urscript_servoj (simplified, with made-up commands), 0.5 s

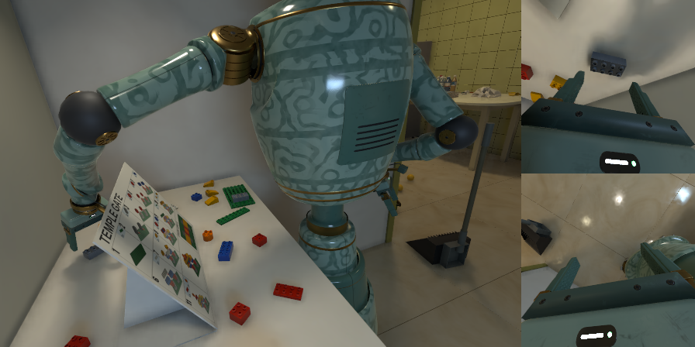R joints -44 9 0 117 134 111 113, 26 -335 732, -34 -30 -89, -62 78 -3, 110. L joints -47 67 18 84 74 -39 -142, 254 669 817, 31 22 -93, -56 83 1, 81. Torso joints 396. Base. Camera -567 457 1240, 85 -37 -37, -42 -90 -8
right: servoj([-0.7612, 0.1518, -0.0043, 2.0480, 2.3403, 1.9318, 1.9778])
right: rq_move(0)
left: servoj([-0.8194, 1.1751, 0.3162, 1.4597, 1.2966, -0.6847, -2.4823])
left: rq_move(66)
set_torso([0.396])
set_base([0.000, 0.000, 0.0000])

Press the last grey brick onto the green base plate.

left: servoj([-0.6376, 1.1389, 0.1239, 1.3713, 1.2541, -0.6350, -2.5224])
set_base([0.000, 0.000, -0.0003])
